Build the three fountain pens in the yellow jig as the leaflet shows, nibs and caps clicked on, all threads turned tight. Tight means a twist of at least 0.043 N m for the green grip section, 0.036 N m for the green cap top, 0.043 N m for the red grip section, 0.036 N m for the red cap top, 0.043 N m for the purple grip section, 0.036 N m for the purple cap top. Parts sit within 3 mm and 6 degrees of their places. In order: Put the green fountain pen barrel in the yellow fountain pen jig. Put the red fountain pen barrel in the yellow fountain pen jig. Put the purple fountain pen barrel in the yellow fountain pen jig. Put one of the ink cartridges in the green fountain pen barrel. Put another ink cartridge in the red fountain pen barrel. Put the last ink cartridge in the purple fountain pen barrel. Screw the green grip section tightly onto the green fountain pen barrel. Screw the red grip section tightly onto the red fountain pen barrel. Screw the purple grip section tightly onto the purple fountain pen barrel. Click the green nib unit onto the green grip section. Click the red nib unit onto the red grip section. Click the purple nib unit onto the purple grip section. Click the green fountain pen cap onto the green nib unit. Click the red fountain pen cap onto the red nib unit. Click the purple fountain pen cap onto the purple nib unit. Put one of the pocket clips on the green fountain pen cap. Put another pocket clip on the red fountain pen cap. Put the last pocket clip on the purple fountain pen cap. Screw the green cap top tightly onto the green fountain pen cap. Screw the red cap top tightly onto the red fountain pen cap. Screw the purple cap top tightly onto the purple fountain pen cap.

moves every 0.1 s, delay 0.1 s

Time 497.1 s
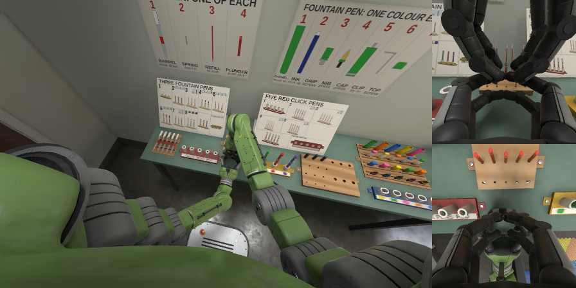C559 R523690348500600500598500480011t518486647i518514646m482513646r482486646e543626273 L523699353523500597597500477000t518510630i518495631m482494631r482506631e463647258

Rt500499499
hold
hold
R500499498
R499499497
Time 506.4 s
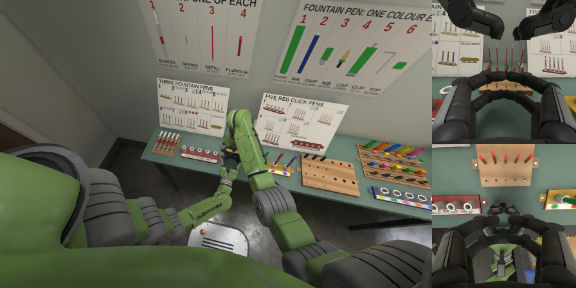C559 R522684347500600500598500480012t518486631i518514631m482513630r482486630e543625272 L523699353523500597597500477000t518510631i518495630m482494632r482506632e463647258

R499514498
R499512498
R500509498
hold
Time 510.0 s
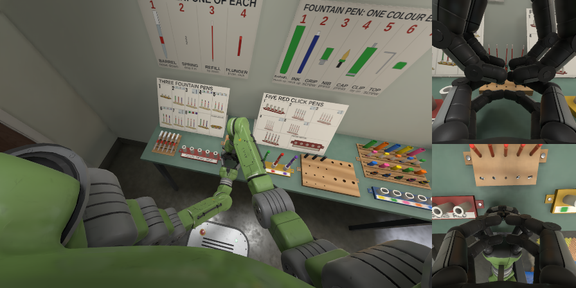C559 R522692346500600500598500480004t518489630i518510630m482510631r482490630e543627272 L523699353523500597597500477000t518510631i518495631m482494632r482506632e463647258

Li498504498
Rt500503500i500498500m500497500r500503500 Li498504498
Rt500505500i500495500m500495500r500505500 Li498504498
Rt500505500m500495500 Li498504498
Rt500499500i500499500m500499500r500501500 Li498504497
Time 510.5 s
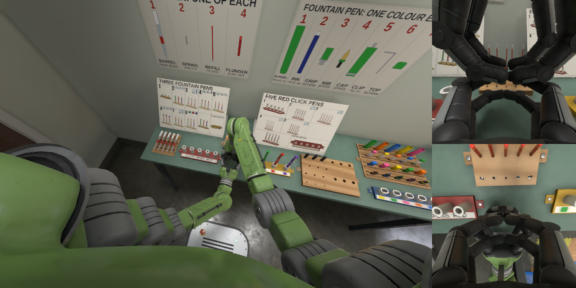C559 R522692346500600500598500480000t518493631i518508631m482507631r482493631e543627272 L523699353523500597597500477000t518510631i518495631m482494632r482506632e463647258

Rt500501498i500497497m500497498r500503498 Li498504497r500493497
Rt500502498i500496497m500496497 Li498504497m500507497
Rt500504498m500495497r500505497 Li498505497
Ri500496498m500496498r500504498 Li498505497m500507496r500493496
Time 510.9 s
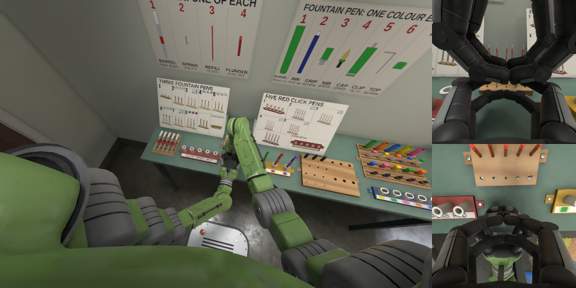C559 R522692346500600500598500480000t518492630i518507630m482506630r482493630e543627272 L523699353523500597597500477000t518510630i518495631m482494632r482506632e463647258

Li498505497
Ri500495498 Li498505497
Li498505497
Li498505497
Li498505497
Li498505497
Li498505497m500508496r500492496
Li498505497m500507496r500493496
Lt501498499i498504497m500506496
Li499503498m500506497r500494497
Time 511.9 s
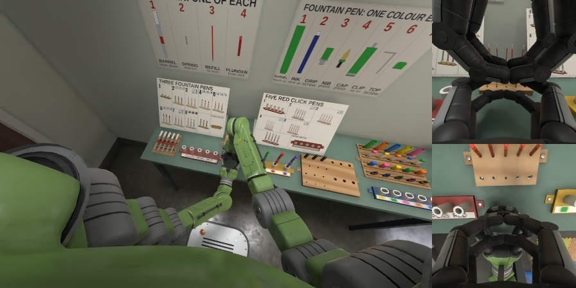C559 R522692346500600500598500480000t518493631i518507631m482506630r482494630e543627272 L523699353523500597597500477000t518510631i518495631m482494632r482506632e463647258

Li499503498m500505497r500495497
Li499502498
Lt500499499
Li499502499r500495498
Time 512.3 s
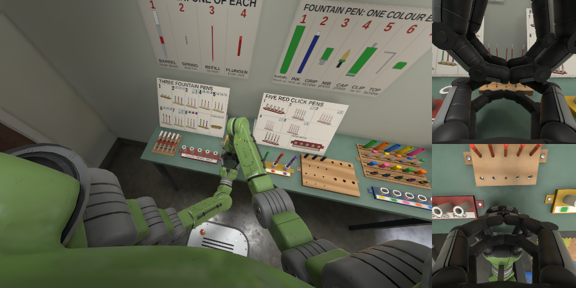C559 R522692346500600500598500480000t518493631i518507631m482506630r482494630e543627272 L523699353523500597597500477000t519510631i518495630m482494632r482506632e463647258

Lm500505498
Lr500496498
Lm500504498
R500499499
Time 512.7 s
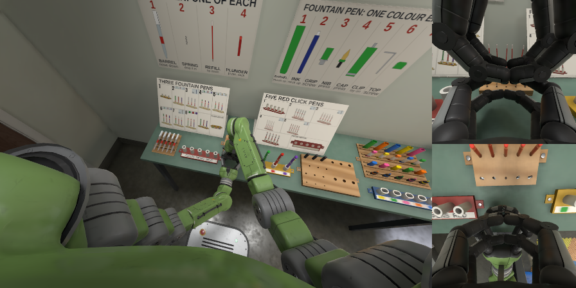C559 R522692346500600500598500480000t518493631i518507631m482506630r482494630e543627272 L523699353523500597597500477000t519510631i518495630m482494633r482506632e463647258

R500498499 Li500501499
R500497499
hold
hold
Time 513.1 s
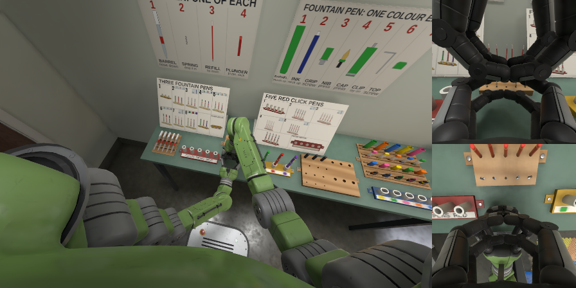C559 R522692346500600500598500480000t518493631i518507631m482506630r482494630e543627272 L523699353523500597597500477000t519510630i518495630m482494633r482506632e463647258

R500499498
hold
hold
Li500502499m500505497r500495497
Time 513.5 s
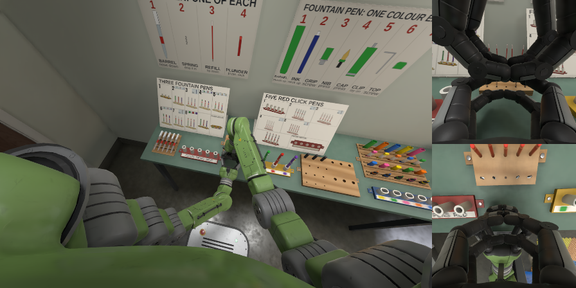C559 R522692346500600500598500480000t518493631i518507631m482506630r482494630e543627271 L523699353523500597597500477000t519510630i518495630m482494633r482506632e463647258

Li500503499m500506497r500494497
Lt499498499i500503498
hold
hold
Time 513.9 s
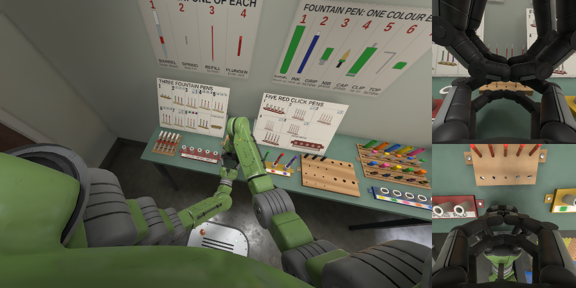C559 R522692346500600500598500480000t518493631i518507631m482506630r482494630e543627271 L523699353523500597597500477000t518510630i518495630m482494632r482506632e463647258

R500499500 Lt500498499
R500499501
hold
R500499500
